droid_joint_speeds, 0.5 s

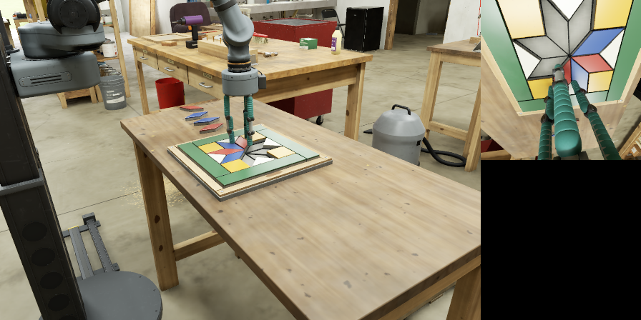R joints 69 -56 56 101 -7 26 34, 491 -230 41, 0 0 -100, -79 -61 0, 48. Torso joints 880. Base. Camera -8 -1116 451, 44 79 -43, 87 -50 -4

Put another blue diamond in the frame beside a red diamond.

[-0.01, -0.01, -0.05, 0.03, -0.01, 0.03, 0.00, 0.59, 0.000, 0.000, 0.000, 0.000]
